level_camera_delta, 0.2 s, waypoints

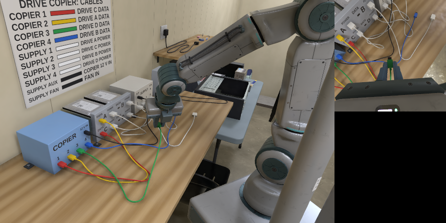R -3 421 706, -13 88 45, 96 -1 29, 15. Base. Camera 548, 3 47 88, 100 -6 0

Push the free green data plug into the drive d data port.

R469500541501482501485 B500500500
